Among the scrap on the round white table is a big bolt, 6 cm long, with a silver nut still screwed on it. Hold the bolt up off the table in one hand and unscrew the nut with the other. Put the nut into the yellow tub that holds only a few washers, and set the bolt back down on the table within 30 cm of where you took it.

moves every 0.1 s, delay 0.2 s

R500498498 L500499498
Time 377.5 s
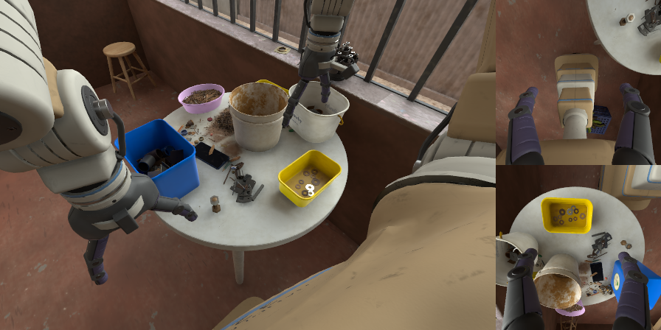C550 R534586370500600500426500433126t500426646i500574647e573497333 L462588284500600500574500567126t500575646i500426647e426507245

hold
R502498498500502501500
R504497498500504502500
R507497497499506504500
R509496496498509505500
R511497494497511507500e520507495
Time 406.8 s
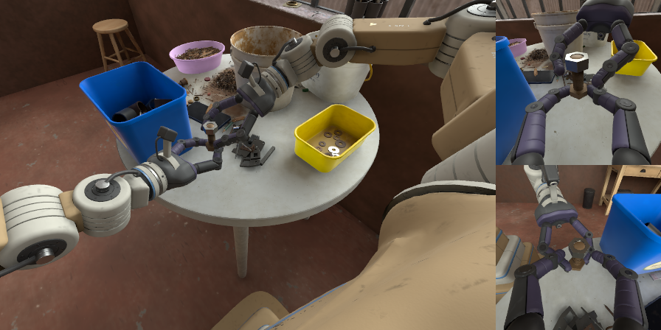C550 R481582340426549454446496584042t500471646i500529647e585537342 L479590338549531582586501448020t500519645i500483645e411540244

R499492498512495485500
R499493498512495485500
R498493498512495485500
R498494497512496485500e469470500
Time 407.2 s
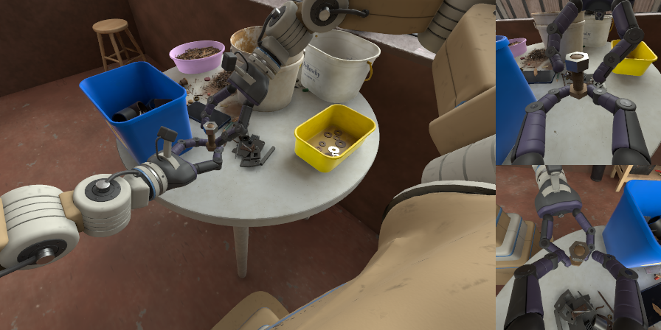C550 R481580340440570460439493579042t500471646i500529647e577528344 L479590338549531582586501448020t500519645i500483645e411540244

R498494497512496486500
R498494497512496485500
R497495497512495485500
R497496497512495486500
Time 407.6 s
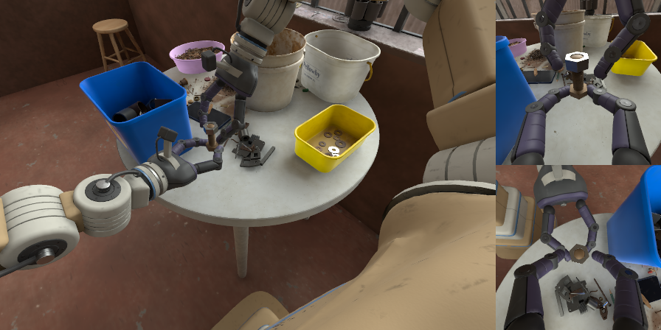C550 R481579340458586470433493574042t500471646i500529647e566516344 L479590338549531582586501448020t500519645i500483645e411540245

R498496497512496486500
R498496496512496485500
R497496496512496485500
R497496496512495485500
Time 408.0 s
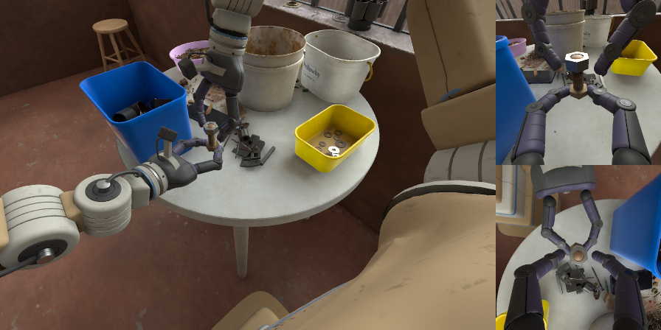C550 R481578340478596484427495569042t500471646i500529647e552506341 L479590338549531582586501448020t500519645i500483645e411540245

R498497497510485490500e468484482
R499498497507465496500
R500498498504450500500
R501498499503443501500
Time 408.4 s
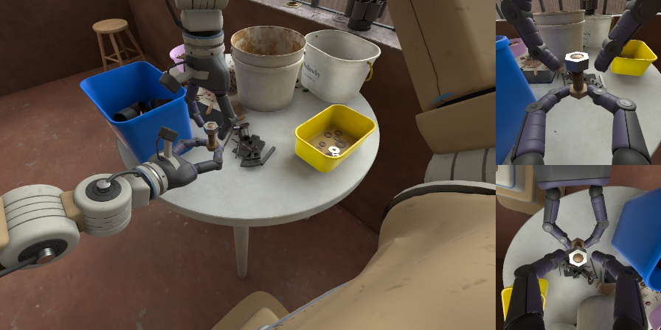C550 R480577340495600498416498555042t500471646i500529647e538498334 L479590338549531582586501448020t500519645i500483645e412539245

R500499499503443501500e498492493
R500499498502443501500
R500498498502456501500
R500498499501478501500
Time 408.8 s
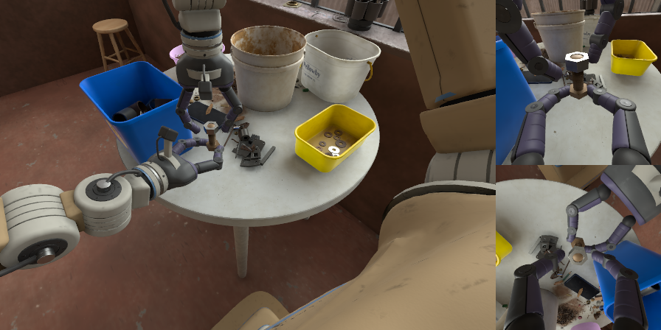C550 R480577340496600498403496478042t500471646i500529647e537495331 L479590338549531582586501448020t500519645i500483645e411539245

hold
hold
hold
hold
